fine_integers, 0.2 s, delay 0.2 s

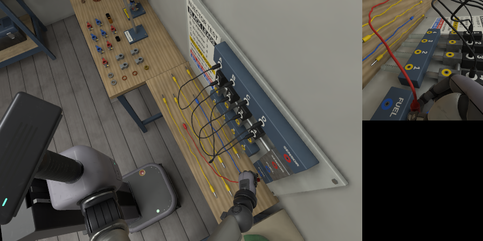R 552 -264 1039, 61 -18 -77, 30 95 2, 2, tips 12 29 104, 13 50 105, 5 38 53, -8 36 47. Base. Camera 342 -254 1819, 10 38 -92, 89 -44 -8
55162,-26366,103881,3885,24292,-1079,192,1215,2937,10427,1309,5022,10512,545,3757,5314,-823,3646,4680,0,0,0

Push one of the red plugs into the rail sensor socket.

55190,-25498,111980,307,24801,-17,0,1313,3683,10229,1410,4323,10313,545,3757,5214,-819,3569,4746,-4,12,0
